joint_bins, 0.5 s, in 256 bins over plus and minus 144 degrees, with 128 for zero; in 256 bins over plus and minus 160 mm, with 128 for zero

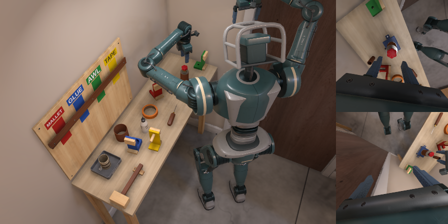R joints 153 24 -121 82 144 -101 48, 395 -133 504, 0 0 -100, 0 100 0, 110. L joints 91 40 -77 99 -87 103 -23, 467 172 253, 0 -1 -100, -99 -14 0, 52. Torso joints 408. Base. Camera -795 513 1421, 60 -10 -79, -23 -97 -4

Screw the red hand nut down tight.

128 128 128 128 128 128 128 255 128 128 128 128 128 128 128 122 128 128 128 128
